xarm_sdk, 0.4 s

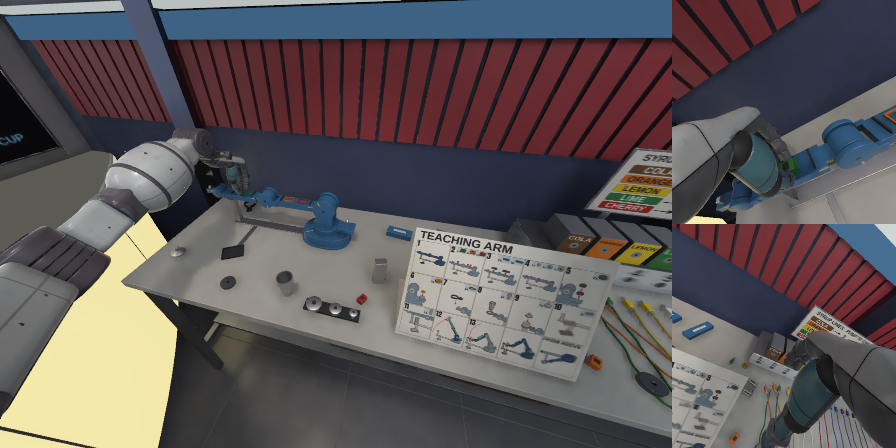R 480 -625 1222, 0 -1 -100, 92 -39 0, 111, tips 22 -8 153, 30 123 155, 6 124 154. L 956 424 1026, 0 -3 -100, -99 13 0, 17, tips 22 -38 154, 29 -75 155, 5 -76 154. Base. Head 3 39. Camera 187 4 1480, 78 4 -63, 5 -100 0
right.set_servo_cartesian([480.4, -624.5, 1222.1, 179.8, 0.3, 67.3])
right.set_gripper_position(796)
right.move_thumb(21.7, -8.2, 153.0)
right.move_index(29.8, 123.0, 154.8)
right.move_middle(5.8, 124.4, 154.4)
left.set_servo_cartesian([956.4, 424.4, 1025.8, -179.8, -1.8, -97.7])
left.set_gripper_position(122)
left.move_thumb(21.6, -37.9, 153.6)
left.move_index(29.5, -74.7, 154.8)
left.move_middle(5.5, -76.1, 153.6)
base.move(0.0, 0.0, 0.0)
head.move(3.0, 39.0)

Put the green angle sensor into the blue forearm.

right.set_servo_cartesian([459.8, -633.5, 1139.1, 180.1, -0.1, 85.5])
right.set_gripper_position(568)
right.move_thumb(21.8, 8.8, 153.5)
right.move_index(29.8, 106.7, 154.8)
right.move_middle(5.8, 106.6, 154.4)
left.set_servo_cartesian([954.6, 424.4, 1030.7, -180.0, -1.8, -97.7])
left.set_gripper_position(174)
left.move_thumb(21.6, -34.2, 153.5)
left.move_index(29.5, -79.3, 154.7)
left.move_middle(5.5, -81.9, 153.4)
base.move(0.2, 0.0, 0.0)
